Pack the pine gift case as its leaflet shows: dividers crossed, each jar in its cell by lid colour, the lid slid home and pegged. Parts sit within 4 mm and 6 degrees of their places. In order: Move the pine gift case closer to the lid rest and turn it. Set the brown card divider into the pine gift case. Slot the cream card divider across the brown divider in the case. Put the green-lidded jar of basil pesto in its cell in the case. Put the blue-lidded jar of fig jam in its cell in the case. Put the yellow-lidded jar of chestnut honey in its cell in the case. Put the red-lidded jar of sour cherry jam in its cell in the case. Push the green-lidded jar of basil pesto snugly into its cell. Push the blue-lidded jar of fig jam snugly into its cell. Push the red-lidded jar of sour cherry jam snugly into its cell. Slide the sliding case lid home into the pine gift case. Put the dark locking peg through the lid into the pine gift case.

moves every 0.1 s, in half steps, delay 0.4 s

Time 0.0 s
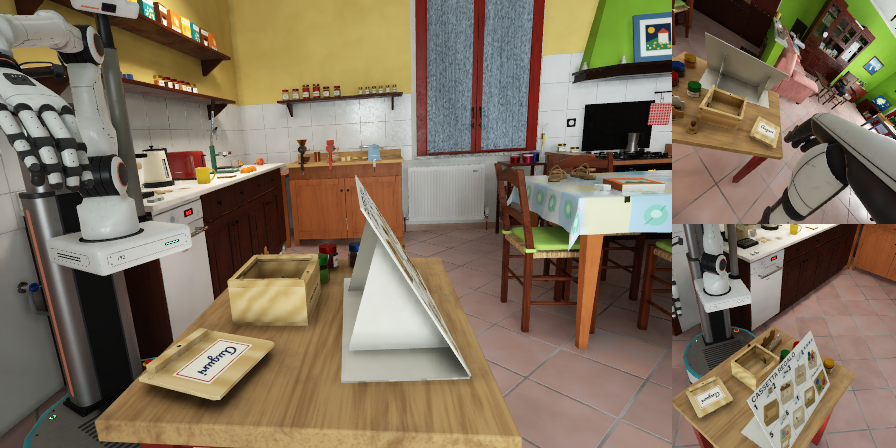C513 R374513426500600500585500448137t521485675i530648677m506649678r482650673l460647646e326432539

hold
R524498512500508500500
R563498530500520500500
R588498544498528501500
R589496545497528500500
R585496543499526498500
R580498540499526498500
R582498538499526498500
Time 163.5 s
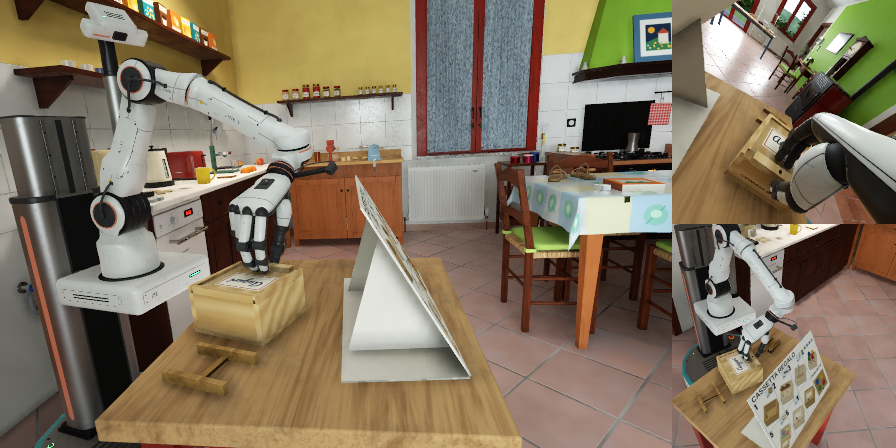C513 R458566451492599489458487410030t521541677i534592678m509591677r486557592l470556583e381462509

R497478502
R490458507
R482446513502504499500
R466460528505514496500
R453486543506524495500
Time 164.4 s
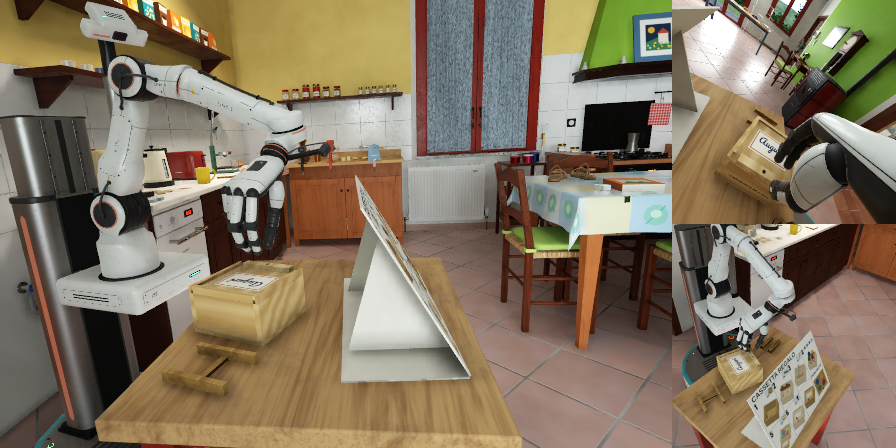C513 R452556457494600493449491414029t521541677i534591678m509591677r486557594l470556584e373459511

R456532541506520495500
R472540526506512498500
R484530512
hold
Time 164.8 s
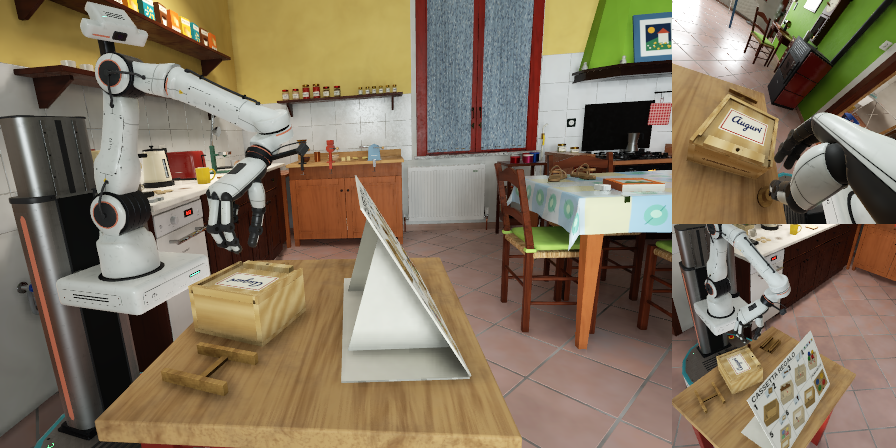C513 R439559469499600499431499427029t521541677i534591678m509591677r486557594l470556584e364457513

hold
hold
R503520500
R504540502
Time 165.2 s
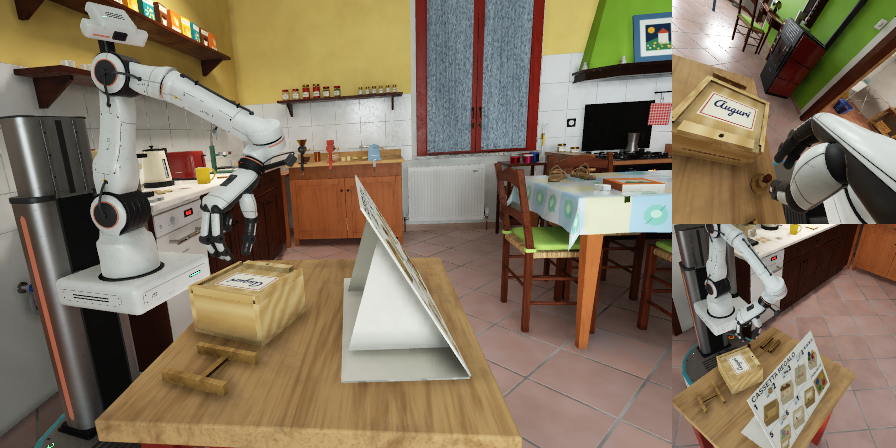C513 R435565473500600501428501431029t521541677i534591678m509591677r486557594l470556584e363457513

R504546502500500503500
R500536500
R499528498
R497520500
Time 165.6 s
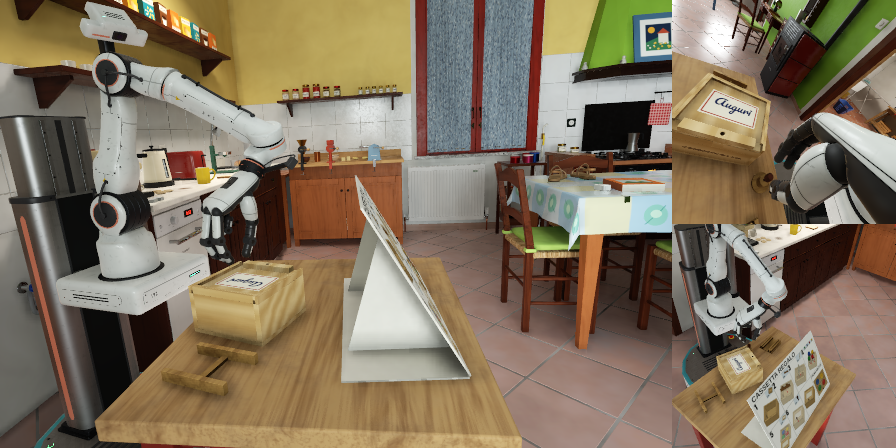C513 R436570473500600501427501431029t521541677i534591678m509591677r486557594l470556584e366457513

R498510501
hold
hold
hold
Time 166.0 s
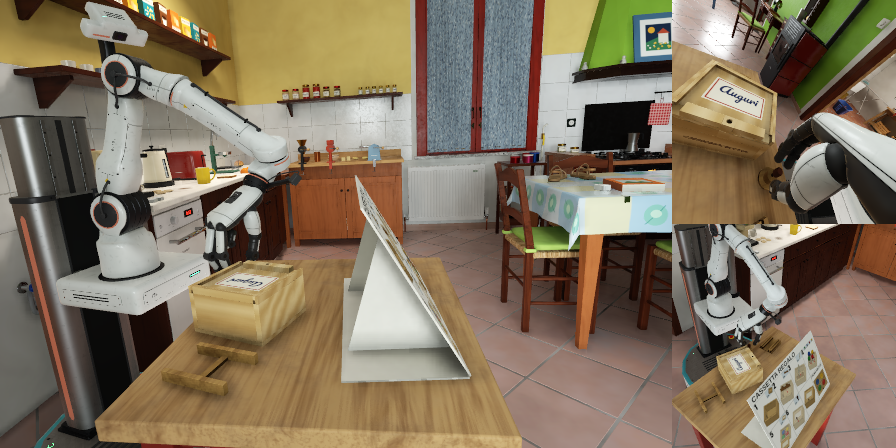C513 R436576473499600501427500431029t521541677i534591678m509591677r486557594l470556584e370459512

Rt500505500i500494500m500496501
hold
Rt500505500i500494500m500495500
Rt500504500i500494500m500494500
Rt500504500i500494500m500494500
Rt500504500i500494500m500495500
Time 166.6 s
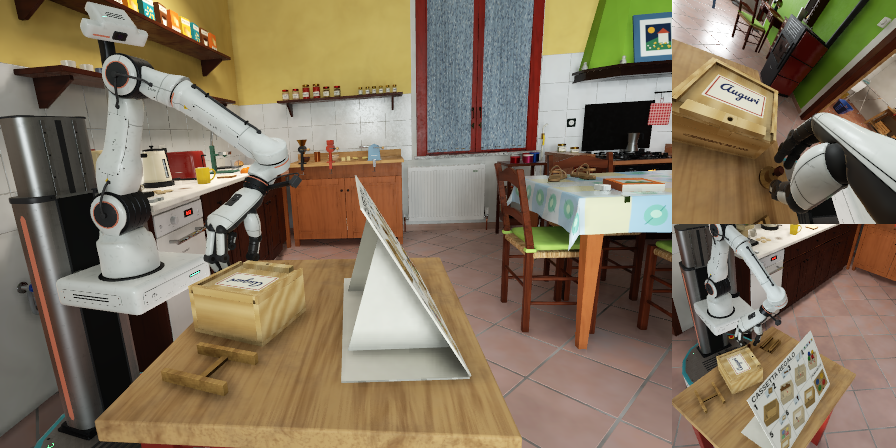C513 R436577473499600501428500431024t522543677i534588678m509589678r486557594l470556584e370459512

Rt500504500i500493500m500494500
Rt500504500i500493500m500494500
Rt500502499i499497499m500498499
Rt500508497i498497497m499497497r500500497l500500498
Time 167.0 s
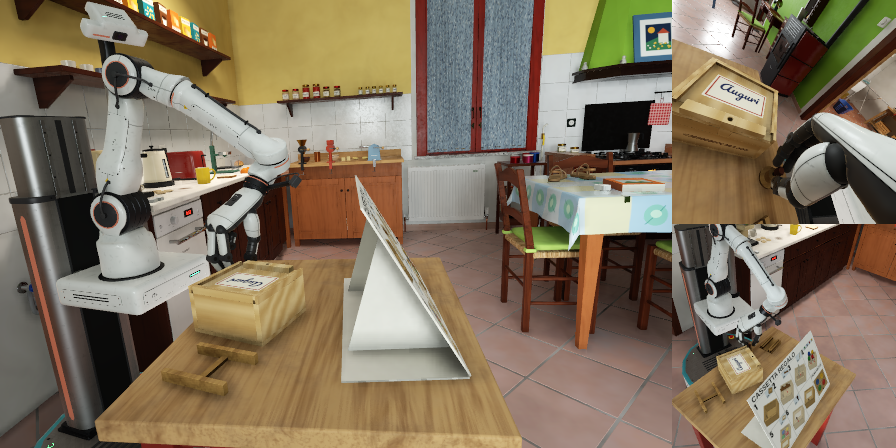C513 R436577473499600501428500431012t522549677i534580678m509582678r486557594l470556584e370459512

Rt501515495i498495497m499495496r500500496l501500496
Rt501516495i498494497r500500496
Rt501514496m500494497r500500496l501501496
Ri498493498m500493497r500500496l501501496
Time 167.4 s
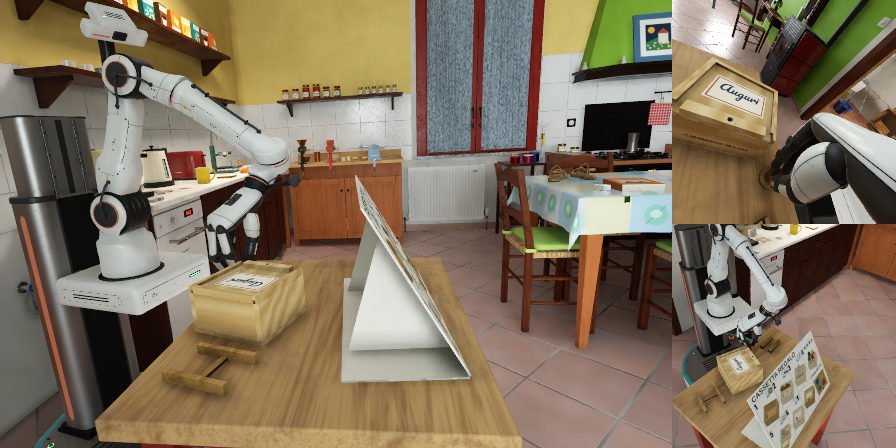C513 R436577473499600501428500431007t522549677i534576679m509579678r486557594l470556584e370459512

Rr500501496
Rr500501496l500501497
Rr500501496l500501497
R499494498
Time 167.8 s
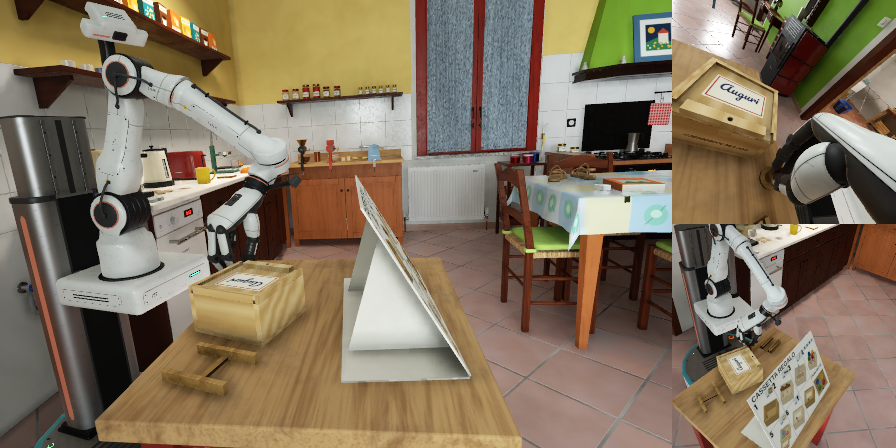C513 R436577473499600501428500431005t522552676i533576678m509579678r486557588l470556579e370459512

R499484498r500501497l500501497
R497476500
R497474500r499502498l500501498
R503464500
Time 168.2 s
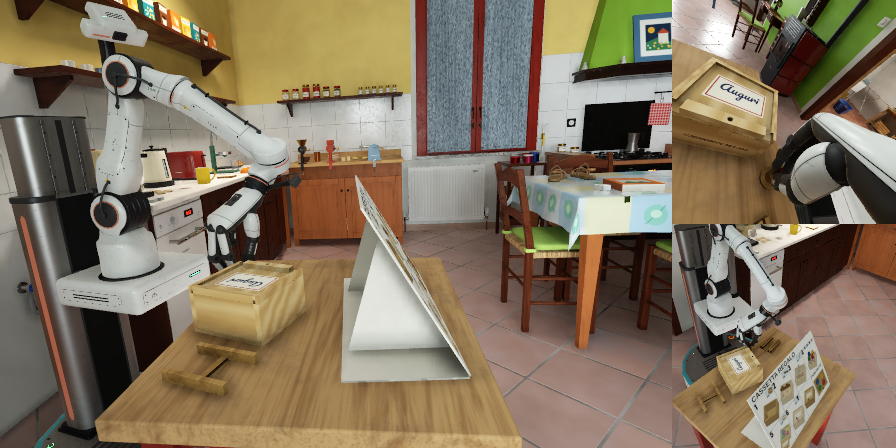C513 R436577473499600501428500431005t522552676i533576678m509579678r486558583l470558575e370458512

R511442502
R526426498500502500500r500502498
R541426491
R554436475
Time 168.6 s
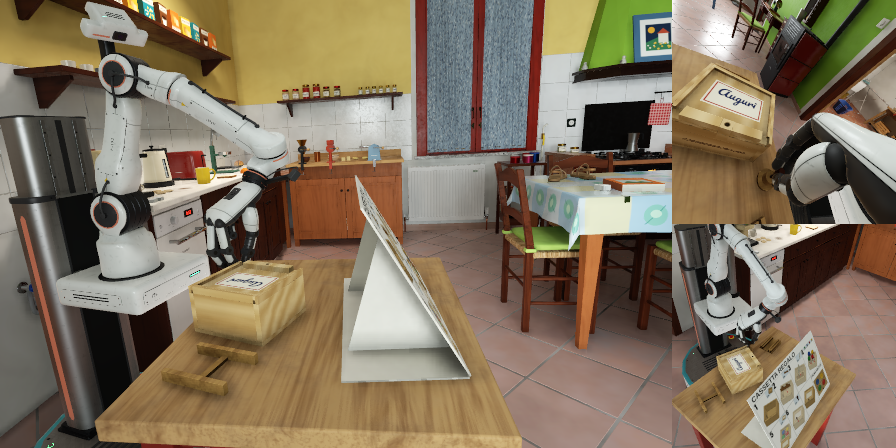C513 R436572473499600501427500431005t522552676i533576678m509579678r486559581l469559573e367458513

R555448451500500500500
R554460432
R551468421
R543486427
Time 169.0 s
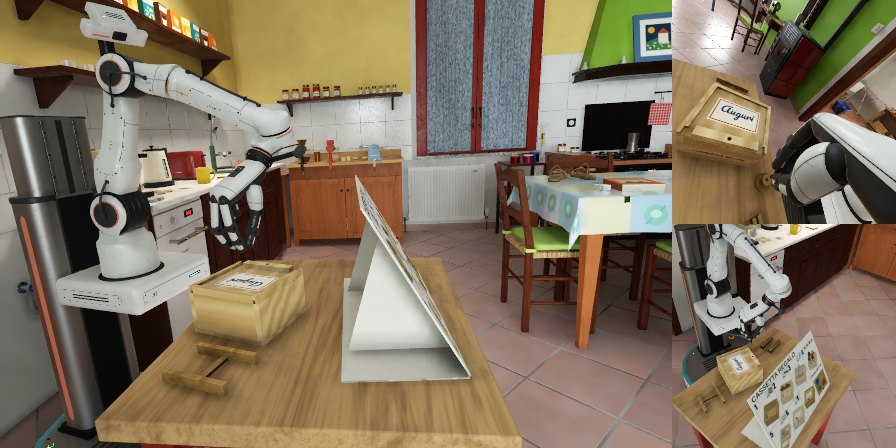C513 R443557472499600501427500432005t522552676i533576678m509579678r486561579l469559572e369458512

R533510440
R519518463
R508510484
hold
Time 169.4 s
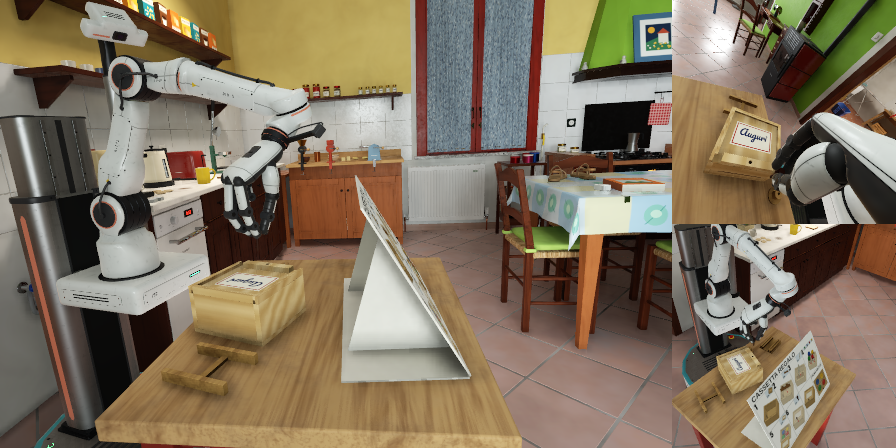C513 R454548458499600502427500432005t522552676i533576678m509579678r486561579l469559572e379462507

hold
hold
R498506497501500494500
R495512496502500493500
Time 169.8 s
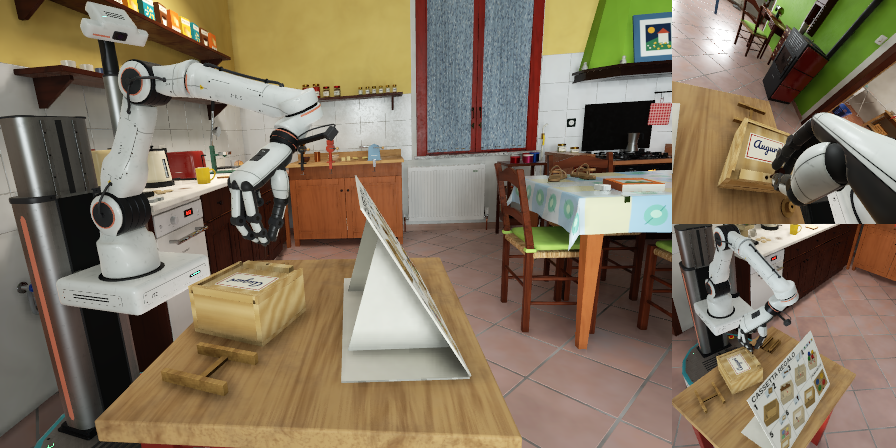C513 R458551451499600502427500432005t522552676i533576678m509579678r486561579l469559572e383464505

R495514496502498493500t500512496
R497514500
R497512500
R497514500
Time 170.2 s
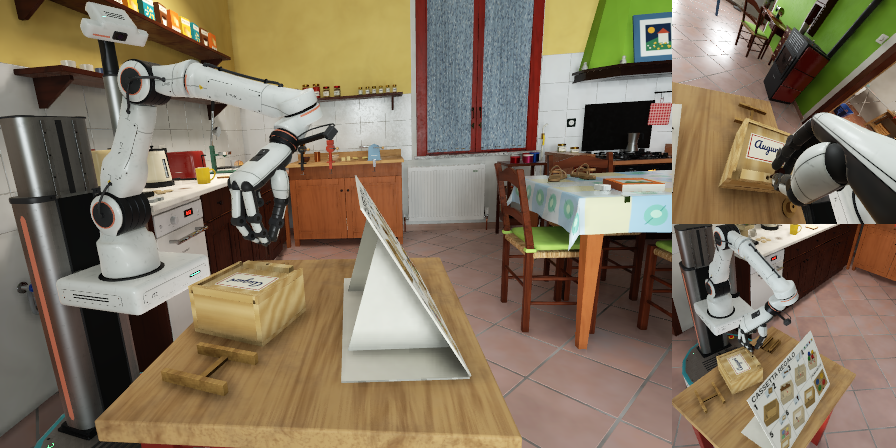C513 R459552451501600502427502432005t522552676i533576678m509579678r486561579l469559572e382463505

R497516500
R497520500
R498522501
R498520501
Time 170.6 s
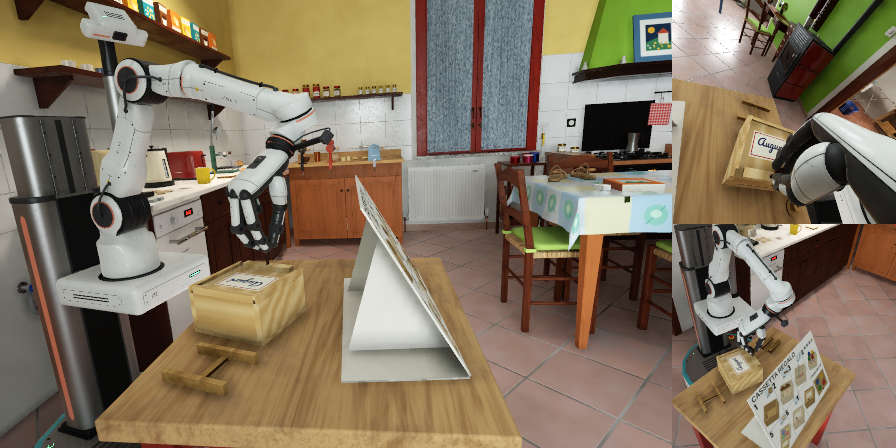C513 R458555451503600503428504431005t522552676i533576678m509579678r486561579l469559572e381463505

R497516500
R497512500
hold
hold
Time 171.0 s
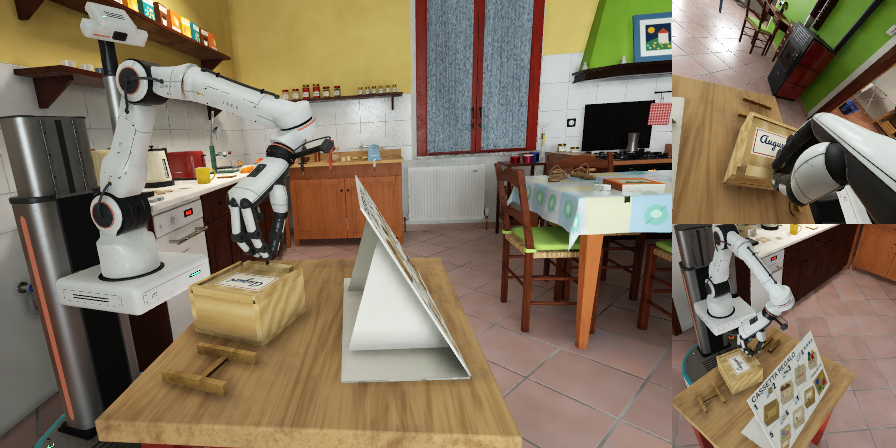C513 R458560451503600503428504431005t522552676i533576678m509579678r486561579l469559572e383464505

Rt499509497i499495498m500495498
Rt500503499i500498499m500498499
Rt500499500i500501500m500501500
Rt500499500i500502500m500502500
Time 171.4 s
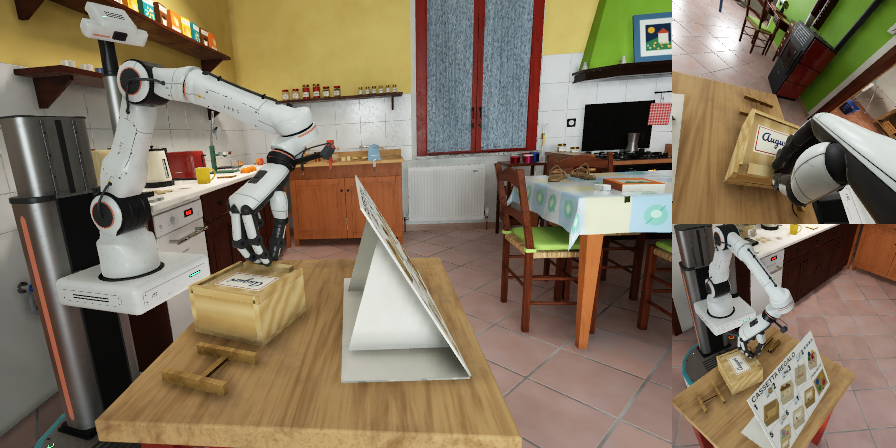C513 R458562451503600503428504431005t522552676i533576678m509579678r486561579l469559572e383464505

Rt500498500i499502500m500502500
Rt500498500i499502500m500503500
Rt500495500i500507500m500507501r500499502l500499502
Rt500489500i500515500m500515501
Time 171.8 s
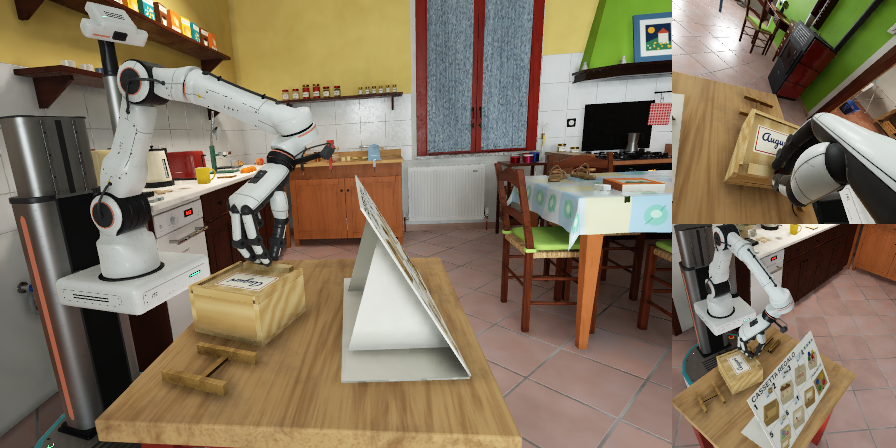C513 R458562451503600503428504431007t521550676i534577678m509580677r486561579l469559572e383464505

Rt500489500i500517499m500518501r500497508l500499506
Rt500494500i500510500m500517501r500498506l502496506
Rm500507500r500496506l501498507
Rm500498500r500498505l500500504
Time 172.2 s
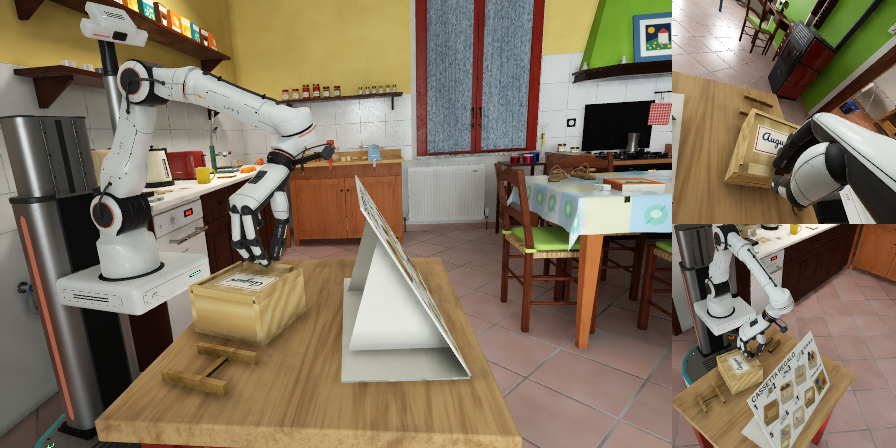C513 R458562451503600503428504431015t521546676i533582678m509583677r486560580l469558573e383464505

Rm500495500l500501504
Rm500496500r500500503
Rr500501502l501500502
Rr500501502l501499502
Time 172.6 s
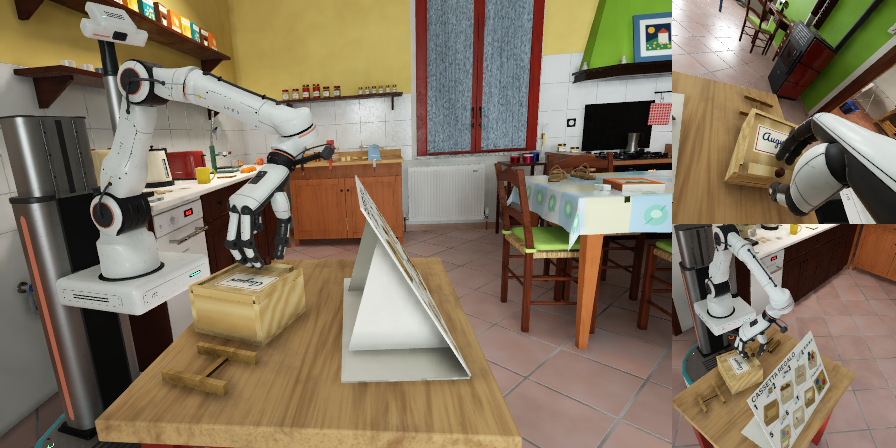C513 R458562451503600503428504431039t521538676i533596678m509601678r486556588l469555580e383464505

Rr500501502
R499496498t500496500i500503500m500503500
R499486498t500490500i500509500m500509500
R498472501t500489500i500510500m500510500
R498450501
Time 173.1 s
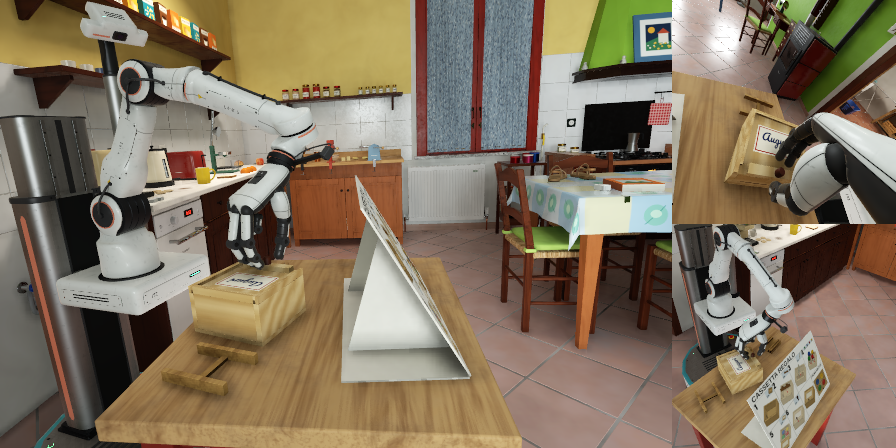C513 R458562451503600503428504431037t521538676i533596678m509596678r486557593l470555585e383464505

R498432501
R497422500
R497422500
R497424500
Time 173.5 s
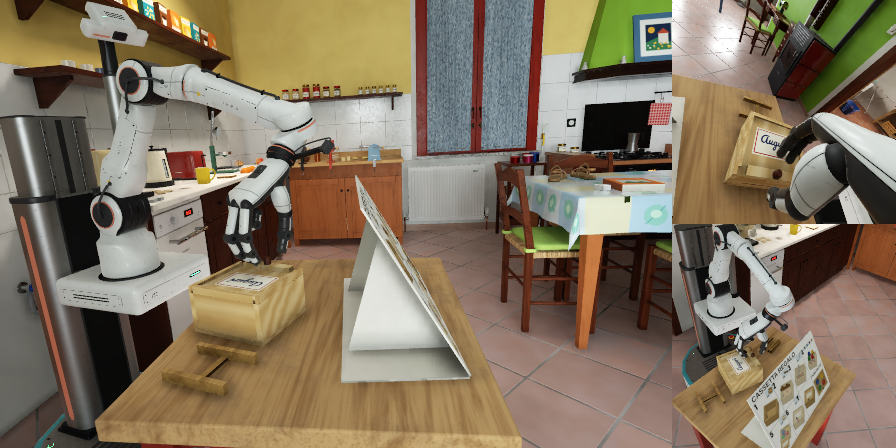C513 R458556451504600503428504431057t521528676i533605678m509606678r486557594l470555585e381463505

R498428501
R498454501
hold
hold
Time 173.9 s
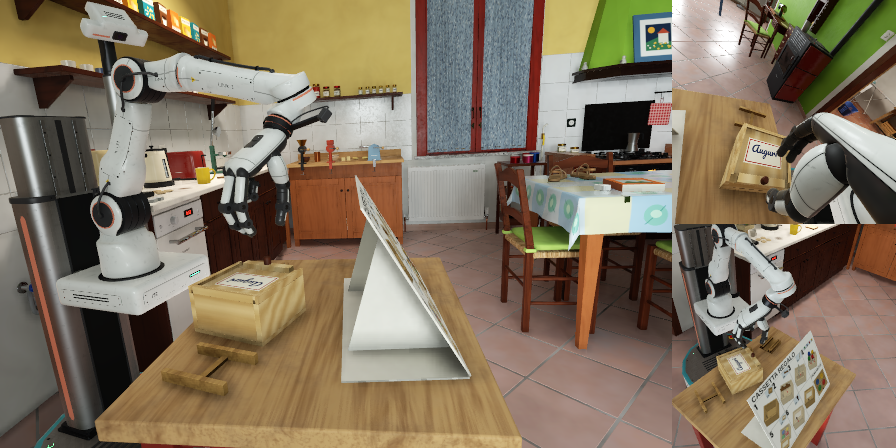C513 R458540451504600503428505431059t521527676i533606678m509606678r486557594l470555585e378462506

hold
hold
R497498500
hold
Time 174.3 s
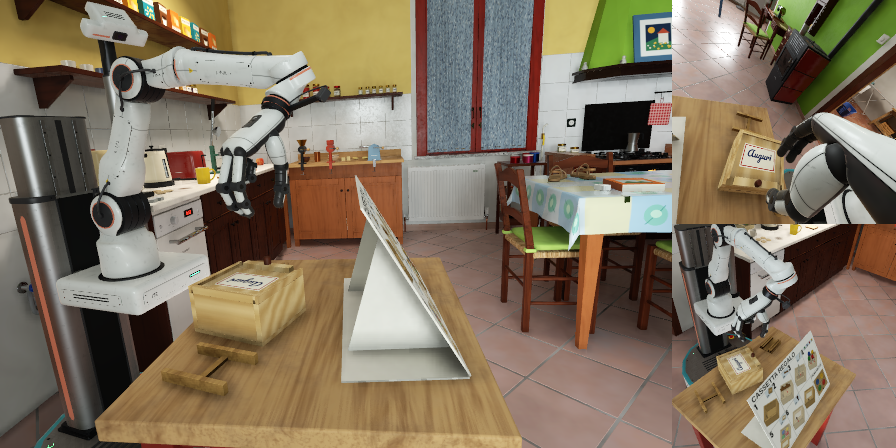C513 R458534451504600503428505431059t521527676i533606678m509606678r486557594l470555585e378462506

hold
hold
hold
hold
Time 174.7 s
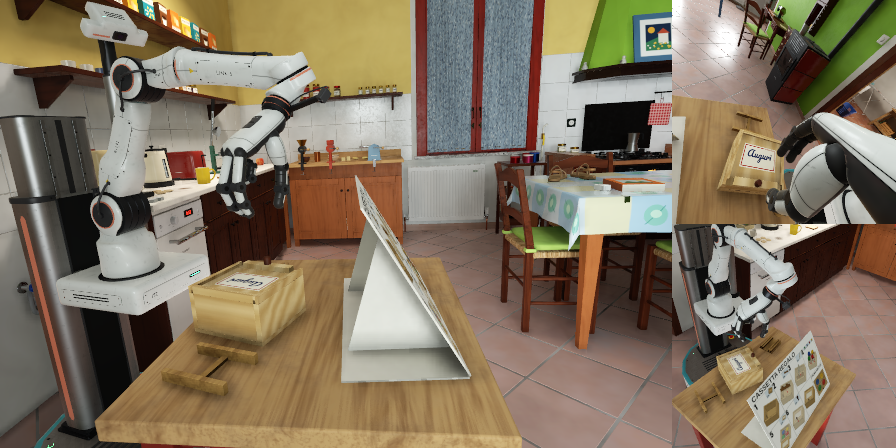C513 R458534451503600503428504431059t521527676i533606678m509606678r486557594l470555585e378462506

hold
hold
hold
hold
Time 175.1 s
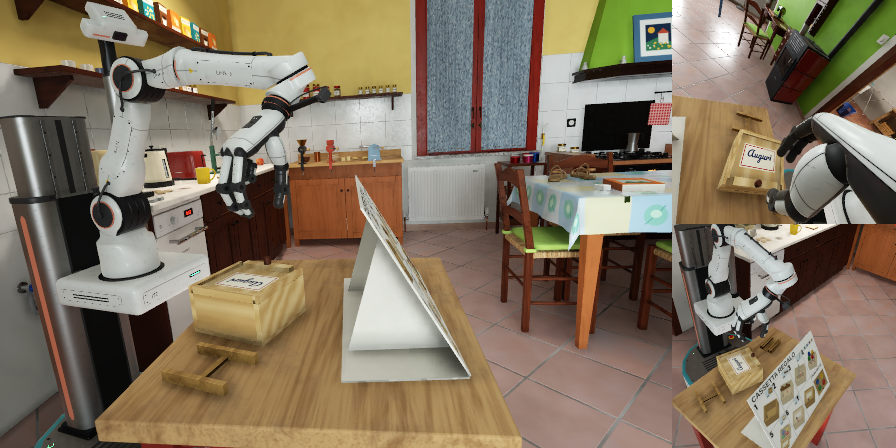C513 R458534451503600503428504431059t521527676i533606678m509606678r486557594l470555585e378462506

done
